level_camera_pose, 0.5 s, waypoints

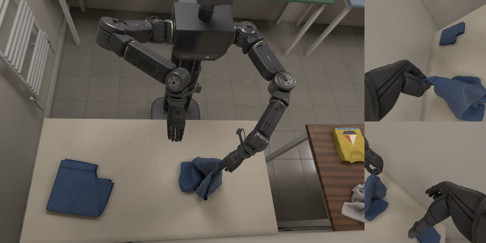R 90 858 359, 0 100 0, 7 0 -100, 81, tips 13 -10 103, 18 89 104, 3 90 105, -11 90 102, -24 88 86. L 324 1057 277, 0 100 0, 79 0 61, 0, tips 15 -41 101, 14 -53 106, 4 -43 103, -10 -42 102, -23 -44 92. Base. Camera 1445, 11 91 41, 99 -12 0
R523715340500600500507500400081t500500500i500500500m500500500r500500500l500500500 L581764319500600500579500561000t500500500i500500500m500500500r500500500l500500500 B500500500

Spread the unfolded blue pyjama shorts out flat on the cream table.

R523714340500600500507500400081 L591779323500600500571500570000t501480488i503522491m500505497r500499500l500499500
